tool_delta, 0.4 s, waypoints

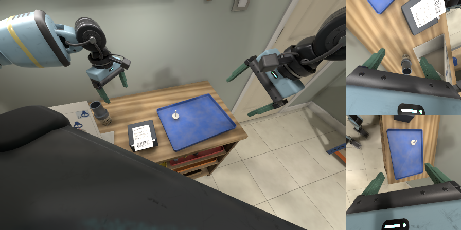R 205 268 288, -34 90 27, -44 -41 80, 110. L -228 354 400, 1 100 0, -45 0 -89, 95. Base. Head 23 52. Camera 585, 0 78 62, 100 0 0

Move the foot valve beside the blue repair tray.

R499478547476514538500 L448519521500500404493 B500500500 E500500
